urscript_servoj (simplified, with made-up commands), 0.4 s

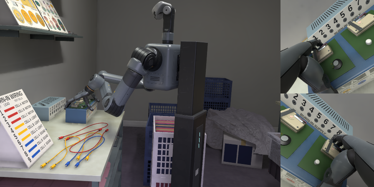R joints 41 17 -27 71 33 -62 2, 712 -95 897, 0 0 -100, 87 48 0, 96, tips 17 -35 108, 31 123 112, 6 122 113, -20 123 110. L joints 21 18 -37 101 -8 -92 70, 578 132 894, 0 -1 -100, -88 -48 0, 96, tips 16 29 113, 32 -133 104, 6 -131 108, -21 -132 103. Torso joints 706. Base. Camera -667 1526 1307, 50 -85 -16, -86 -51 4
right: servoj([0.7184, 0.3012, -0.4740, 1.2368, 0.5741, -1.0872, 0.0313])
right: rq_move(0)
right: set_thumb([0.017, -0.035, 0.108])
right: set_index([0.031, 0.123, 0.112])
right: set_middle([0.006, 0.122, 0.113])
right: set_ring([-0.020, 0.123, 0.110])
left: servoj([0.3600, 0.3116, -0.6422, 1.7558, -0.1418, -1.6093, 1.2151])
left: rq_move(0)
left: set_thumb([0.016, 0.029, 0.113])
left: set_index([0.032, -0.133, 0.104])
left: set_middle([0.006, -0.131, 0.108])
left: set_ring([-0.021, -0.132, 0.103])
set_torso([0.706])
set_base([0.000, 0.000, 0.0000])

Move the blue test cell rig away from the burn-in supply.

right: servoj([0.7519, 0.2803, -0.4879, 1.1470, 0.5850, -1.0602, 0.0136])
right: set_thumb([0.016, -0.031, 0.110])
right: set_index([0.030, 0.112, 0.118])
right: set_middle([0.006, 0.122, 0.114])
right: set_ring([-0.020, 0.122, 0.110])
left: servoj([0.3689, 0.3067, -0.6431, 1.7110, -0.1342, -1.5801, 1.2195])
left: set_thumb([0.016, 0.024, 0.115])
left: set_index([0.032, -0.126, 0.109])
left: set_middle([0.006, -0.128, 0.110])
left: set_ring([-0.021, -0.130, 0.104])
set_base([0.000, 0.000, -0.0013])
